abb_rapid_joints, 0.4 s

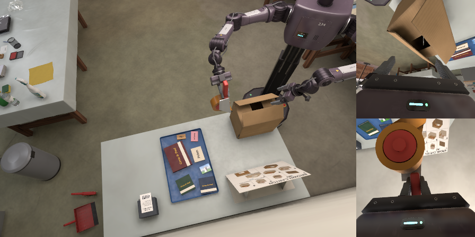R joints 93 52 -77 56 -52 26 69, 752 -320 531, 65 57 -50, -62 78 8, 22. L joints 97 25 -97 84 -56 25 62, 539 -48 379, -5 -56 -82, 100 -9 0, 110. Torso joints 921. Base. Camera 1377 -203 1492, -36 -28 -89, -43 90 -10
T_ROB_R: MoveAbsJ [93.2,51.6,-76.6,56.3,-52.2,26.0,69.0], vmax, fine, tool0;
T_ROB_R: g_MoveTo 21.9;
T_ROB_L: MoveAbsJ [97.1,24.8,-97.4,84.0,-55.6,25.1,62.3], vmax, fine, tool0;
T_ROB_L: g_MoveTo 109.6;
Set_torso [921.5];
Set_base [0.0,0.0,0.0];

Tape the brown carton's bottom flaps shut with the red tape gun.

T_ROB_R: MoveAbsJ [91.8,51.9,-75.3,56.9,-51.3,25.2,70.8], vmax, fine, tool0;
T_ROB_R: g_MoveTo 0.0;
T_ROB_L: MoveAbsJ [96.1,25.0,-97.3,83.6,-54.9,24.7,62.7], vmax, fine, tool0;
Set_torso [922.7];
Set_base [-0.1,0.0,0.0];
